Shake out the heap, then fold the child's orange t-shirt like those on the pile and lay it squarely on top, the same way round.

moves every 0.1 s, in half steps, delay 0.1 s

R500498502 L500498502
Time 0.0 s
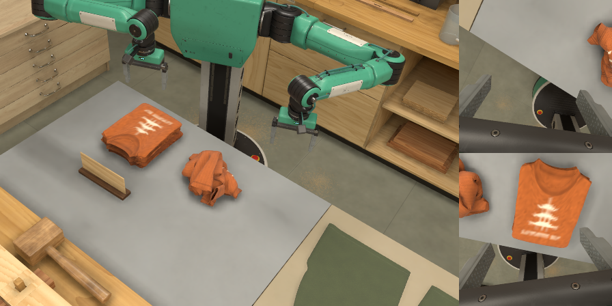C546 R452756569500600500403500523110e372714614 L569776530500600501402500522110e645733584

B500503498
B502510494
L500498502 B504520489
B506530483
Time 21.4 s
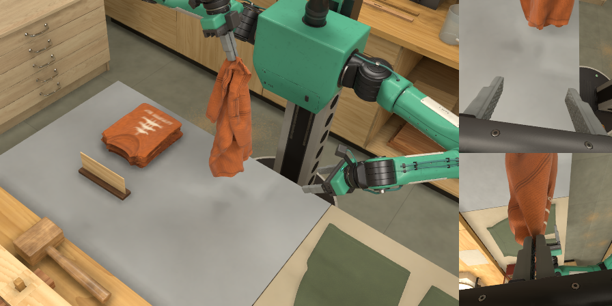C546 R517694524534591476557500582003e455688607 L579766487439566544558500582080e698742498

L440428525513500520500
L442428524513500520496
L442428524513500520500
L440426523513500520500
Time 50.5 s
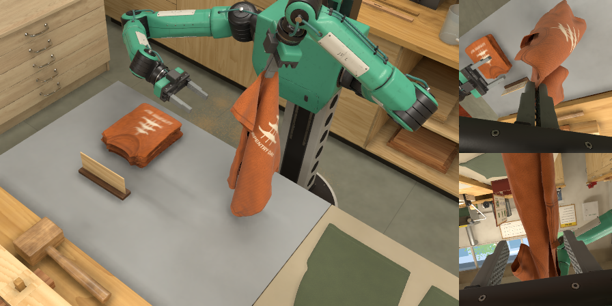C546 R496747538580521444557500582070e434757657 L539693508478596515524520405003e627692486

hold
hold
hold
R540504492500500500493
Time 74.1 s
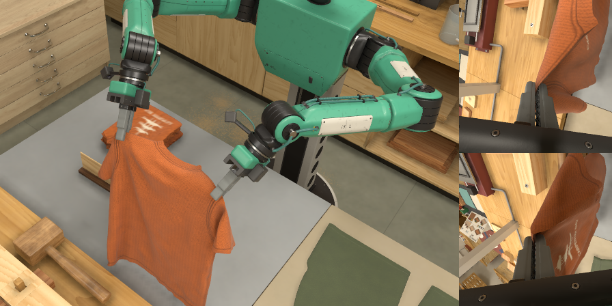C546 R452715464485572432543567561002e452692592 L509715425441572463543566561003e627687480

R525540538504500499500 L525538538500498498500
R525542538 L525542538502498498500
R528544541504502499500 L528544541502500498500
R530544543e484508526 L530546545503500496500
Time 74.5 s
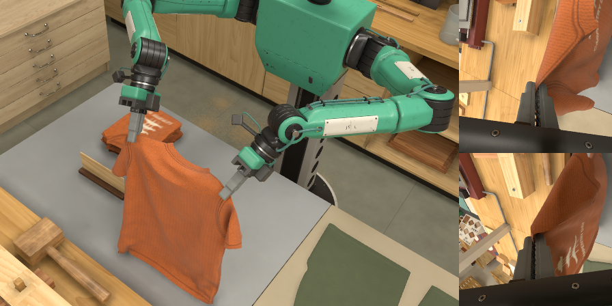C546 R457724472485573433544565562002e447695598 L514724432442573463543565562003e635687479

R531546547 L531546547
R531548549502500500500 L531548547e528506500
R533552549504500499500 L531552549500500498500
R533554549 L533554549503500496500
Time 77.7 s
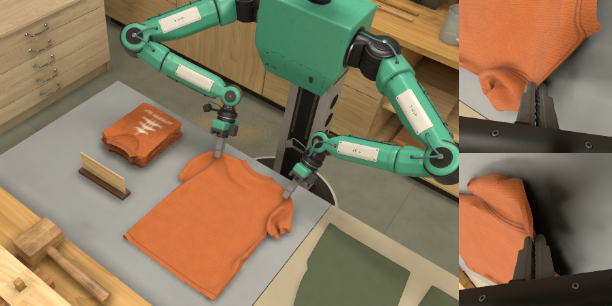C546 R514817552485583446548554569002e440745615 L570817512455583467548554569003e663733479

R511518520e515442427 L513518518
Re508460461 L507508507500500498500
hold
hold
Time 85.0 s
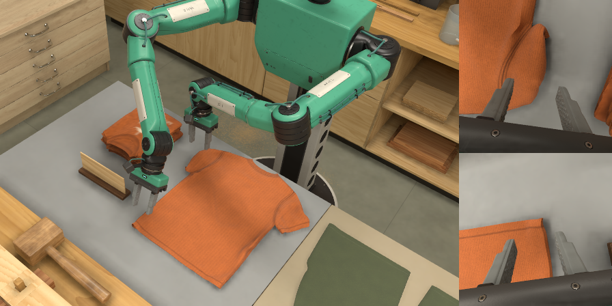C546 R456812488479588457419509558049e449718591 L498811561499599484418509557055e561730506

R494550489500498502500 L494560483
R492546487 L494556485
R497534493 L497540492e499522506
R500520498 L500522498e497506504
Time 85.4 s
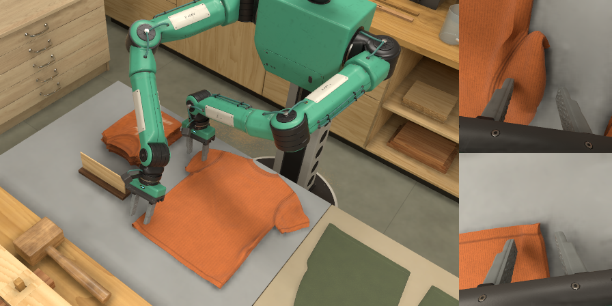C546 R454823485479588457418508557049e451725588 L496823557500599484418509557055e562737507

R500512500 L502514502e497506504
R502512500 L502514500
R502508500
L504506499
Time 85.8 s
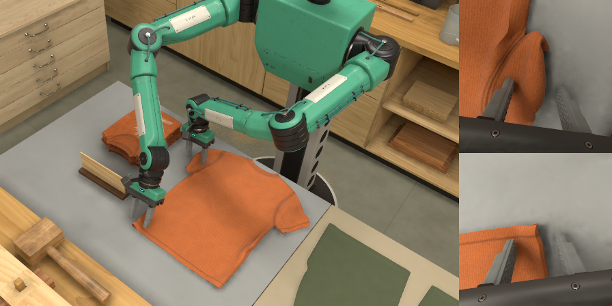C546 R453825485479588457418508557050e452728587 L496826557499599484418509557055e561738508

hold
hold
R502504500500500498496 L502504498498500500495
R502502500498500498488 L502502498498500500487
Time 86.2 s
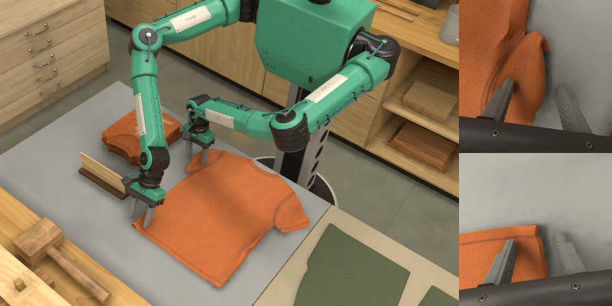C546 R453825485478588457418508557049e452728587 L496826557499599484418508557055e561738508

R507502497498500498500 L504502499
R509502495498500498492 L507502497500500500492
R511502496 L509502495
R508502497500500500492 L508502497500500500492
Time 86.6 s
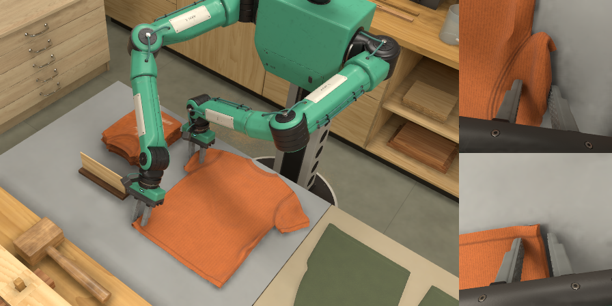C546 R453825485479588457419508557031e452728587 L496826557498599483418508557034e561738507

R509502495 L507502497
R508500497498498498492 L507502497500500500490
R507502497 L508504497
R504502499500500500494 L506504499500500500493
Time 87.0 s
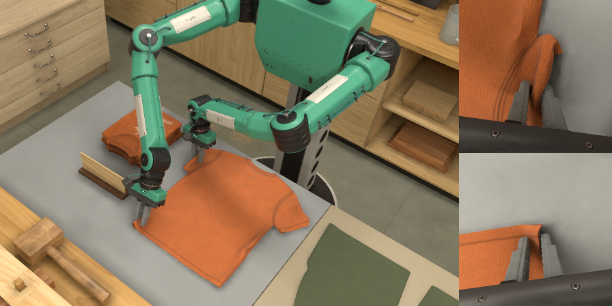C546 R454826484479588457418509557015e452728586 L497826556499599483418509557016e562738507

R506502499 L507504497
R506502499500500500495 L507504497502500500495
R506502499 L508504497502500500495
L508506497500500500500
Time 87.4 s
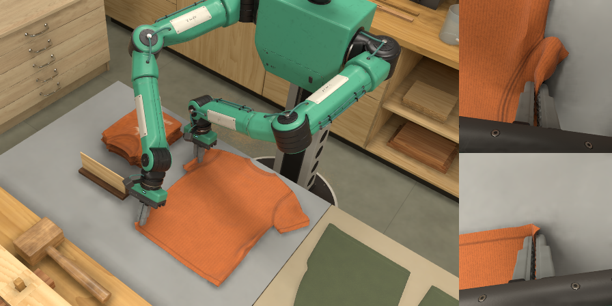C546 R455825484479588457418509557003e453728586 L498826556499599484419508557005e563738506

R504502501
hold
R504502501502500500490 L504504499500500500490
hold
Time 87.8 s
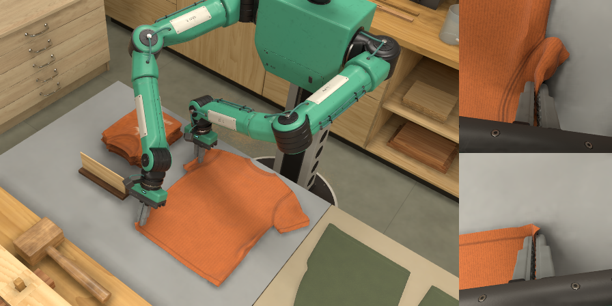C546 R455825484479588456418509557003e453728586 L498826556499599483419509557005e563738506

hold
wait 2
R504494501 L507492497
R506486499 L509478495502500502500
R508480497505500507500 L513468492505500507500
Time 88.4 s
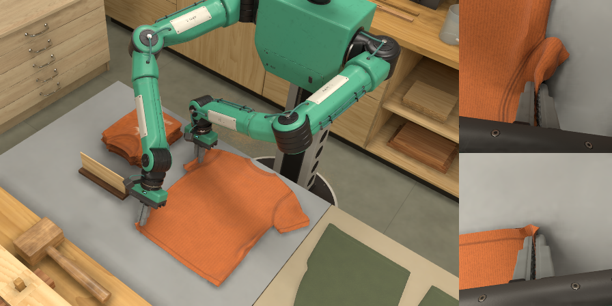C546 R455825484479588457418509557003e453728586 L499826556499599483419509557005e563737505

R513476496508500513500 L517464492510500514500
R518474490510500516500 L522466487512500518500
R518476488510500514500 L527468484512500518500
R520480489510500514500 L529470480512500518500e562488452
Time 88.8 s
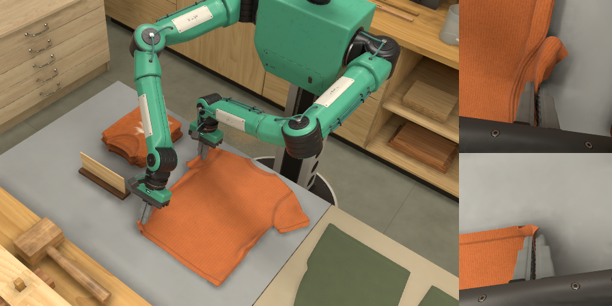C546 R457822483474588460418502557003e455724582 L501820554492599488418500558005e571735498

R522482487510500516500 L531472478513500518500e568490453
R525482483510500516500 L536476475513500518500e576494453
R527484484510500516500 L540480474513500518500
R529486482510500516500 L540484474512500518500
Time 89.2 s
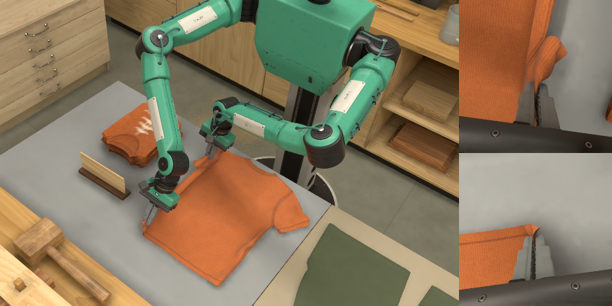C546 R461818479464588468419488557003e462722575 L508813549477597498419482557005e585732488

R529488482510500514500 L540488474512500516500
R529492482510500514500 L540492474512500518500
R527494484508500515500 L541494472512500518500
R527498484508500515500 L540500474512500518500
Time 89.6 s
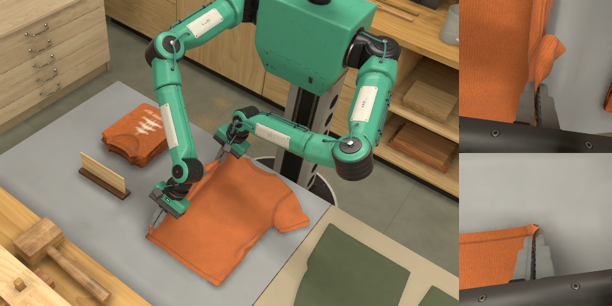C546 R467815475455586474420475555003e471721567 L516811543465593507423467554004e603734480

R527500484510500514500 L538504475513500518500e591516485
R525502483510500514500 L536508477512500518500e587512489
R522502485510500516500 L533512479512500518500
R520506489508500515500e550536475 L529518480512502518500
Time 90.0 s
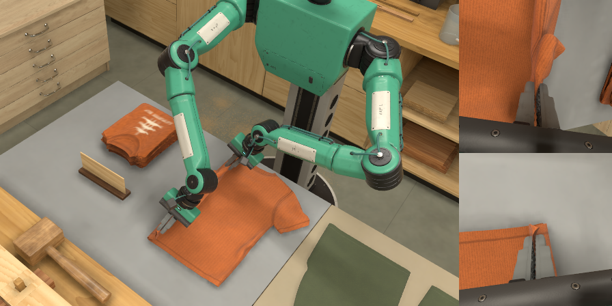C546 R473816471447582480424463553003e481724560 L524811537453587515428453550004e623737476

R518510490508500515500e547546481 L527520484513502518500
R513512492510500514500e549548483 L520522487513500518500
R511514496510500514500e549550485 L516526490512500518500
R507514497508500515500 L511528494512500518500
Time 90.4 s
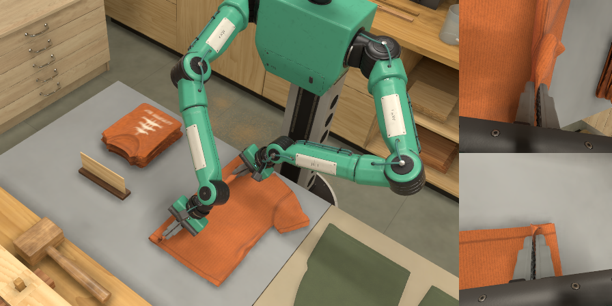C546 R476818468438577486428452550003e491731556 L530816533443578523435439546004e638742477

R504514501508500513500 L507526497512500516500
R502508502505500509500 L504516501
L502506500501500504500
hold
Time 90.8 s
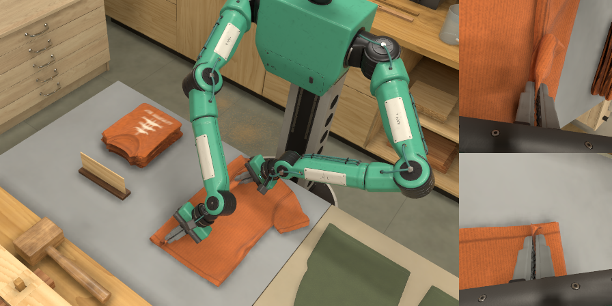C546 R478821467432572491433443547003e498738554 L532821531435570529442429541004e645747479

L497498504
hold
hold
L499498504
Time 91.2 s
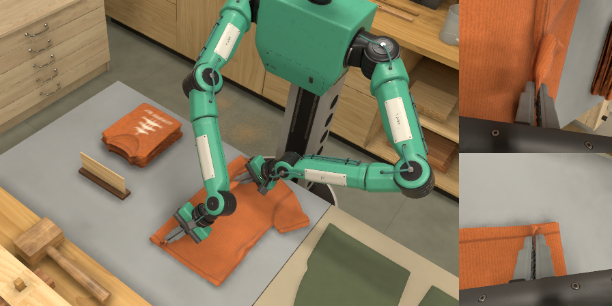C546 R477821467431572490433443547003e498738554 L531821531434570529443429541004e646747479

R499496504 L497498506
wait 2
R499498504
hold
L499498504
R499500506e502514502 L495500507
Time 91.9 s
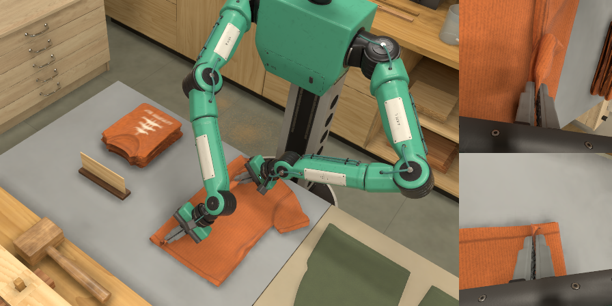C546 R477821467431572490433443547003e498738554 L531821531434570529443429541004e645747479

R497500506e499518504 L490502513
R495502507e500516502 L488504514
R495502507500500500510e500518502 L486504514500500500510
R497502506500500500507 L490502511500500500506
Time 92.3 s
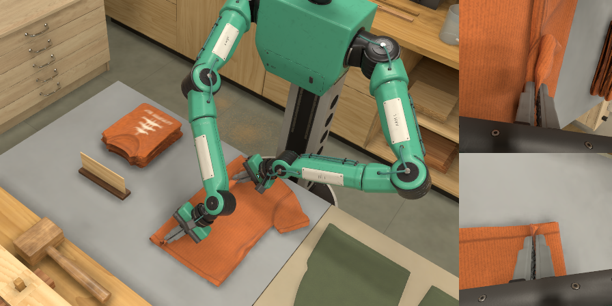C546 R477821468432572490433443547003e497739555 L530821533434570529443429541004e644749479

R499498504500500500505 L497498506500500500505
R502494500 L502496500
R504494501 L504496501500500500504
R512492500 L513490496
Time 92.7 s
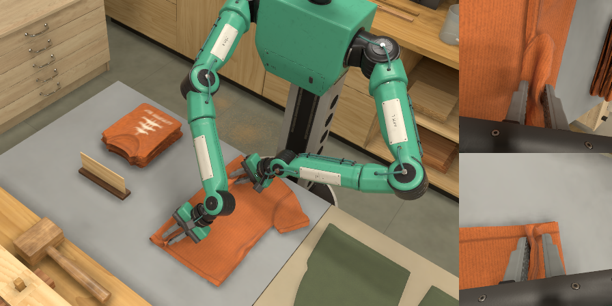C546 R477822468431572490433443547018e497740555 L528822534434570529443429541020e642750479

R523486497500500500504 L526484488
R533480497 L535480485
R535480497500500500506 L539478483500500500508
R530472504497500492500 L537470485495500491500
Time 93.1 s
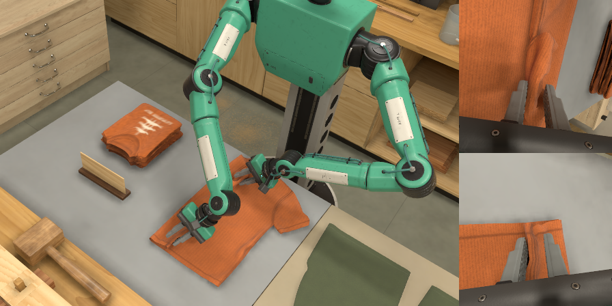C546 R481819467431572490433442547022e499739554 L533819531434570529443429541022e648746479

R520460515492502483506 L532460487487500482505e506442487
R511448524489504476500 L530452490481500475500e490438486
R510448526490504474506 L529450492482500473506e486438488
R515446522490502474500 L532448491482500473500e483436489
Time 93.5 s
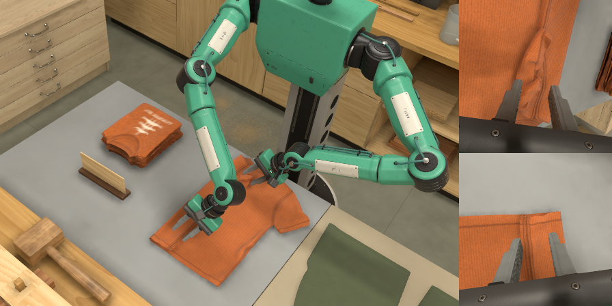C546 R486812468439578488428452550034e491732556 L541812527442578523436439546035e651735477

R517446521490502474500 L534448489482500473500e483438491
R512462516493502481500 L523464493487500480500e483454493
R504482511 L510484499
hold
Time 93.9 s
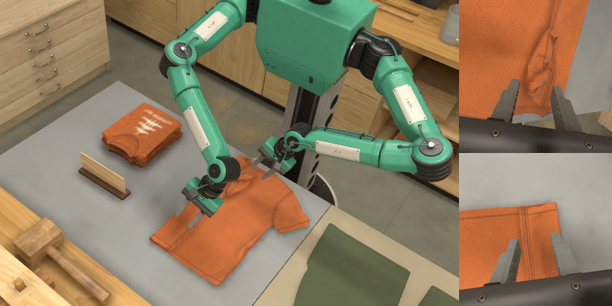C546 R489802472453586483422468554040e479723562 L547802525457589513426457552041e648723475

R500498502 L500500500
L500498500
R501494522499506494500 L517494482496498497500
R503488551498514488500 L543488456492498497500
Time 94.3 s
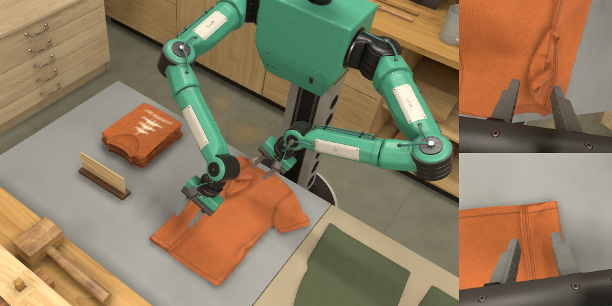C546 R489802472453587483422469554040e478723562 L547802524458590513426458552041e648723475

R502484569496518483500 L560484436490498497500
R503484573495518481500 L565484433491498495503
R502484571495520481500 L565484433491498495500
R502486571497520481500 L563484430489498494500e575474527
